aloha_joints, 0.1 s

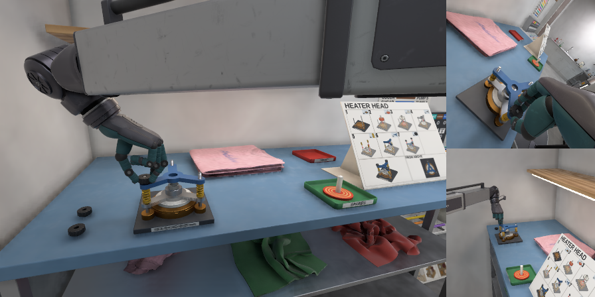R joints -56 87 260 -28 -112 130, 501 505 115, 0 0 -100, 19 -98 0, 19, tips 15 29 121, 24 64 123, 6 61 123, -9 30 74, -17 31 66. Torso joints 715. Base. Camera 68 422 291, 95 -18 -26, -18 -98 2
[-0.971, 1.518, 0.260, -0.480, -1.963, 2.267, 0.20, 0.015, 0.029, 0.121, 0.024, 0.064, 0.123, 0.006, 0.061, 0.123, -0.009, 0.030, 0.074, -0.017, 0.031, 0.066, 0.715, 0.000, 0.000, 0.000]

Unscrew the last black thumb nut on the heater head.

[-0.991, 1.517, 0.232, -0.564, -1.834, 2.050, 0.03, 0.018, 0.052, 0.112, 0.022, 0.049, 0.119, 0.005, 0.049, 0.117, -0.009, 0.029, 0.070, -0.016, 0.030, 0.062, 0.715, 0.000, 0.000, 0.000]
